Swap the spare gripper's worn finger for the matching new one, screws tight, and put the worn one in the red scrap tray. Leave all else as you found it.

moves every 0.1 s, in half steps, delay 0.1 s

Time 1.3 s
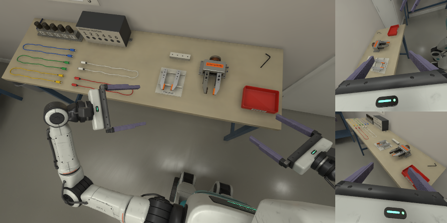C573 R583657281450553568581503558128e664671205 L469644303580554526513526404128e411655227

hold
B500500502
B500500509
B500500518
B500500526
L498500499 B500500534
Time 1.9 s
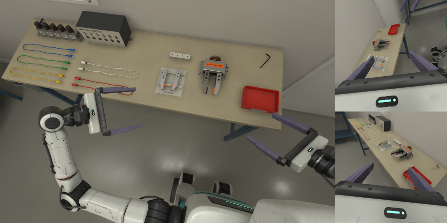C573 R579657283447553566579503561128e663671208 L464644300579554529517526405128e410655224

B500500542
R497500501 L498500499 B500500549
B500500556
B500500562
B500500567
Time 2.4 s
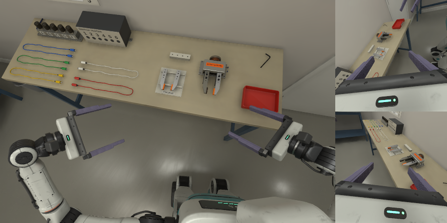C573 R560657289436553555566503575128e657671229 L443644284572554543534526410128e405655201

L499500497 B500500571
B500500574
B500500577
B500500579
B500500580
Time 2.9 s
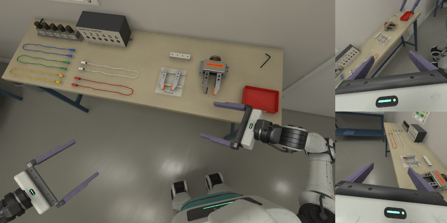C573 R528657291423553534542503591128e639671261 L418644252557554562559526423128e405655163

B500500579
B500500578
B500500576
B500500572
B500500568
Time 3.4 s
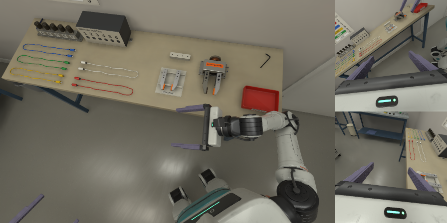C573 R496657282416553509513503599128e611671287 L403644213536554576579526445128e417655123

B500500564
B500500559
L501500503 B500500552
B500500545
B500500537
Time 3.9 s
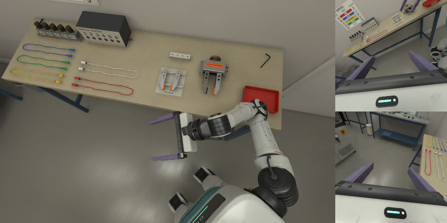C573 R475657270416553490490503599128e584671301 L400644181517554582590526464128e435655095

B500500529
R502500501 L499500502 B500500521
B500500513
L499500502
hold
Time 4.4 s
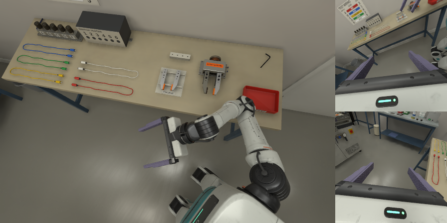C573 R468657264417553483481503598128e571671305 L400644169510554583592526472128e445655085

hold
hold
hold
B503500500
B510500500
B519500500
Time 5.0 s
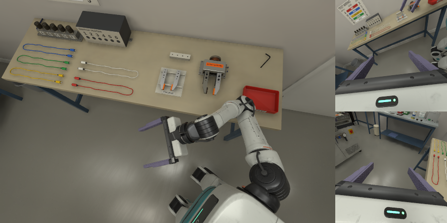C573 R467657265417553483482503598128e571671306 L400643170510554583592526472128e444655086

B529500500
B538500500
B545500500
B552500500
B557500500
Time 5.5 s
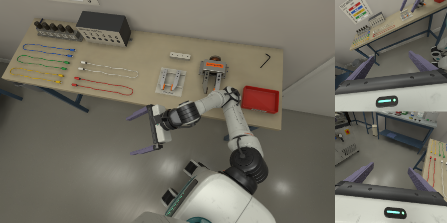C573 R452657278417553483482503598128e558671317 L385643183510554583592526472128e431655097

B561500500
B564500500
B566500500
B566500500
B565500500
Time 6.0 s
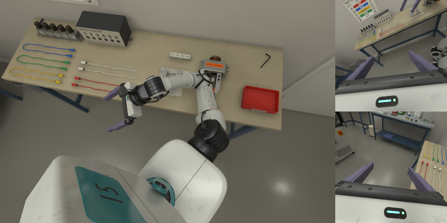C573 R425657301417553483482503598128e532671340 L358644206510554583592526472128e405655120

B563500500
B559500501
B553500501
B546500500
B539500499
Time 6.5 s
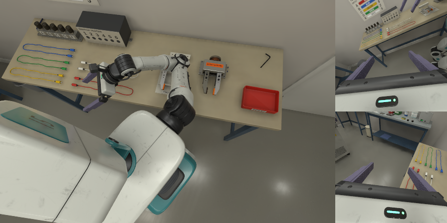C573 R400658323417554483481503598128e506671363 L333644228510554583592526472128e379655142

B531500500
B522500500
B513500500
hold
B500500496
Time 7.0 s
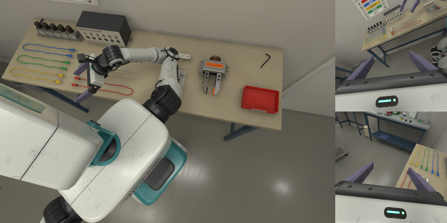C573 R390658332417553483481503598128e494671373 L323644237510554583592526472128e367655153

B499500488
B500500480
B501500474
L499500502 B501500468
R502500501 B500500461
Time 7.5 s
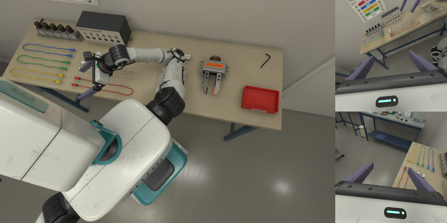C573 R396657336416553488488503599128e501671371 L323644246516554583590526466128e362655158

B500500454
B500500449
L501500503 B500500444
B500500438
B500500433
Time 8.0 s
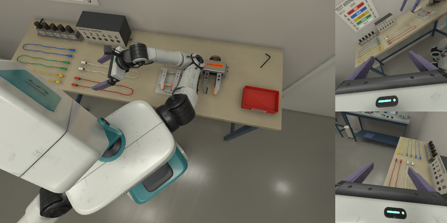C573 R415657347416553505508503600128e523671361 L325644274532554578582526448128e347654178

B500500430
B500500427
R502500501 B500500424
L499500502 B500500422
B500500420
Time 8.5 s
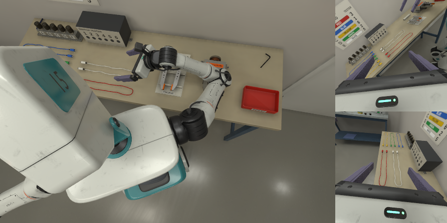C573 R444657357420553529536503593128e552671340 L337644312553554565564526427128e331654213

L500500500 B500500419
B500500419
B500500419
B500500420
B500500422
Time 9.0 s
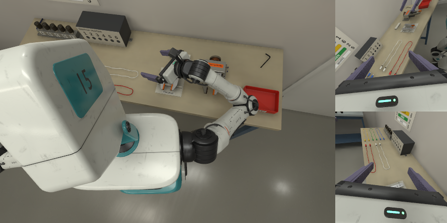C573 R479657357433553552563503578128e575671307 L363644348570554546538526411128e326654255

B500500424
B500500427
B500500430
B500500434
B500500439
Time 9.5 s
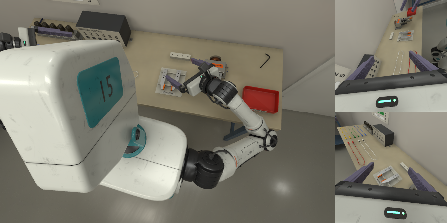C573 R508657348451553569583503556128e587671272 L395644372580554524511526404128e334654294

L498500499 B500500444
R497500501 B500500449
B500500455
B500500461
L498500499 B500500468
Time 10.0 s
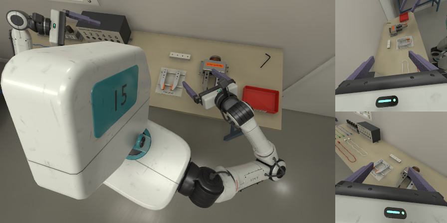C573 R527657337466553577592503539128e589671245 L420644383584554507492526404128e346654320

B500500475
B500500482
B500500489
R499500502 L498500499 B500500495
hold
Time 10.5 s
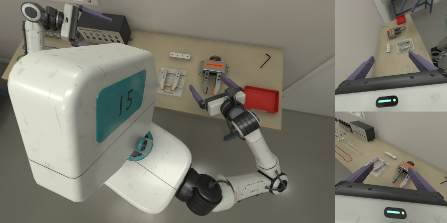C573 R533657331472553580595503532128e588671234 L430644386584554501484526405128e353654330

hold
hold
hold
R513496510498508499460 L512504495511508499460
R529490522496518499460 L528510490524518497460
R551482539492530498460 L549516484543530497460
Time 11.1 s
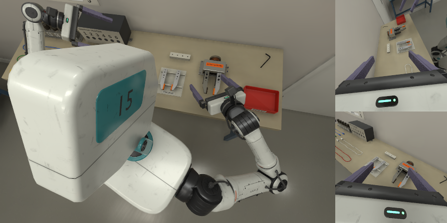C573 R535657332474554580596503529128e588671235 L431644385584554501482529406128e353655330

R576476553490544497500 L568520477561542494500
R590470561489554496460 L582526473572548491460
R595468565488558498463 L589528469579552489460
R597466566487560500500 L591528470581554488460
R597468564487560500500e488416574 L592530468583552488470e507502511
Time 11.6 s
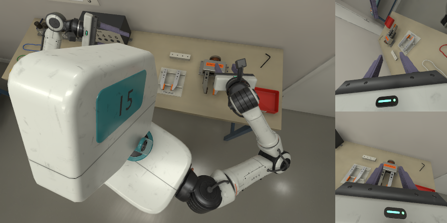C573 R558649349513563576598502481051e587656260 L453651378587548496454579460043e355660332

R596468563487558502500e492392554 L592530468584550486500e506494514
R593472558489556503500e486396546 L589528469584548484500
R586490548492546504500 L584524472578544485500
R575508540495534503500 L580522472572540485500
R568528532497522501500 L575516473563534486500e522490532
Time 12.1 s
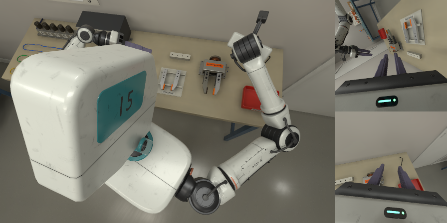C573 R581643364543571555579500439051e583636271 L476658370590543490464584540023e357657337

R560548523500510500500 L573510474554526488500e541528536
R557562520502504501500 L575504473548522488500e560560537
R563574520 L588496467543522488500
R569582521500500500500 L600488460543522490500
R573588523 L607484458543520490500
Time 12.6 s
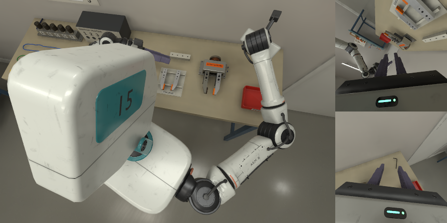C573 R598657371548573549571500430051e583640272 L498660361592538486491554584023e371665348

R571588522500502500500 L607482458541518490500
R569588521 L605482457541518490500
R566590523 L605484459542518488500
R557588520 L600486462537516488500
R543582517 L590486465535514490500
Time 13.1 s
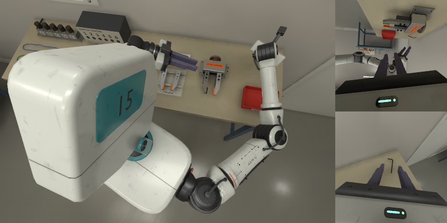C573 R618682377548573548570500429051e582649271 L527656349592535483512516598023e402673360

R523564513 L567490475526510491500
R510542509 L540494485516506495500
R503520505 L519496493
hold
hold
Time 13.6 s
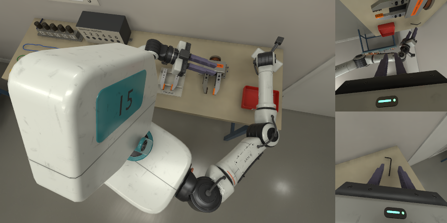C573 R625697380549573548570500429051e579654274 L543653342593533481522494597023e419673362

R500500500
hold
hold
R505514506500500500475
R511530512
R514544515
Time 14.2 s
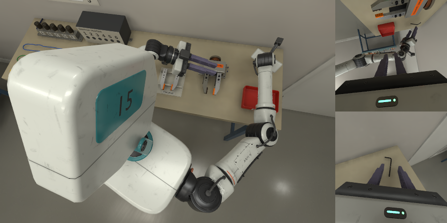C573 R625699381549573548570500429051e578654274 L543653343593533482521494598023e419673362

R516548515
R511536512
R505518506
R501506503 L500500500
R502504501
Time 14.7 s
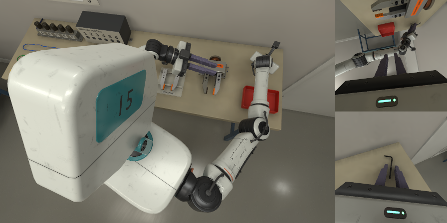C573 R628708384548573548570500429026e573656279 L543653343593533482521494598023e419673362

hold
R502504501500500500474
hold
hold
hold
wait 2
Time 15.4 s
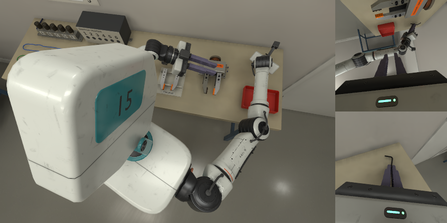C573 R628708384548573549571500429005e573656279 L543653343593532482521494598023e419673362

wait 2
R503490499
R503474499
R500444500
R498422499
R500410500
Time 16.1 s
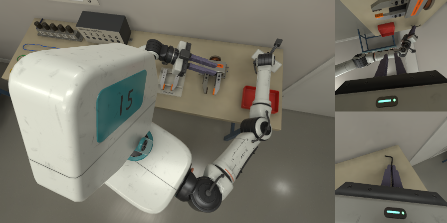C573 R629702384549573548570500429005e574654279 L543653343593533482521494598023e419673362

R498408499499498497500
R488416492492484491500
R476428482486468483500
R463446470479448473500
R450462459472432462500
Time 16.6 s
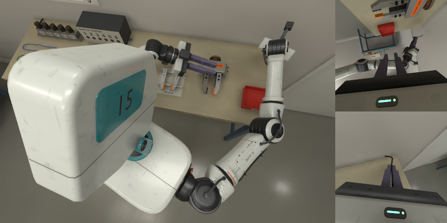C573 R626678382548572551579491439005e580645275 L543653343593532482521494598023e419673362

R441470454469422457500
R435474453469416453500
R436474451470416449500
R436476451472416447500
R434474450475416444500
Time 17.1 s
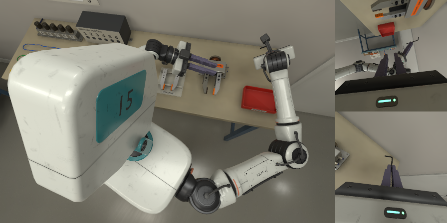C573 R610668369537568563583445511005e592642255 L543653343593532481521494598023e419673362

R434474450478416443500
R433474452482418442500
R433474452485418441500
R434474450485420439500
R432472450490420438500 L503500499500500500496
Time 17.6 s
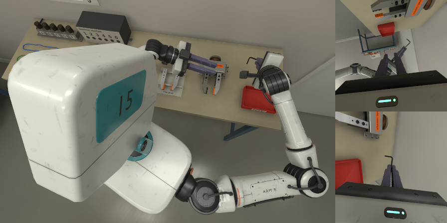C573 R592661355521565573509424564005e596638236 L543653343593532481521494598023e419673362

R432474450494420437500 L513504498
R434472450496420438500 L526508496
R438474451500426439500 L540514492
R444476457502434446500 L549518490
R460482469502450459500 L544516493
